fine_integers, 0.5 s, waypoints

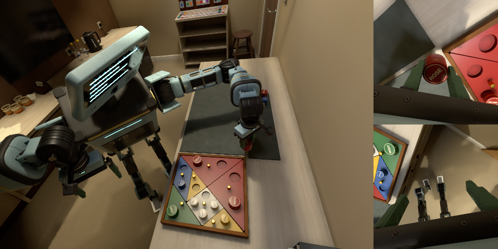R 413 -128 273, 0 0 -100, 0 -100 0, 110. L 473 434 114, 0 0 -100, 6 -100 0, 42. Base. Camera 829 62 767, -67 23 -70, 48 86 -17
41276,-12828,27320,31411,-27,-14,11000,47313,43390,11362,-31379,-864,50,4222,0,0,0

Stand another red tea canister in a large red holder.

41285,-12843,27371,31419,-29,-6,11000,52890,33224,10538,-31411,-853,14,3232,-1,5,1
